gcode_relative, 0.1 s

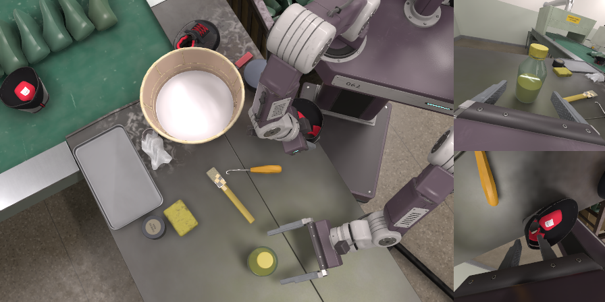R 266 -179 73, -25 44 -86, -87 -48 0, 40. L 586 -176 61, 45 -79 -43, -87 -49 0, 110. Camera 674 -281 1192, -27 -8 -96, -27 96 -1

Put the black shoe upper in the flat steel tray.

T1 G91 G1 X-1.6 Y2.0 Z-4.2
T2 G91 G1 X6.8 Y-10.7 Z-1.6
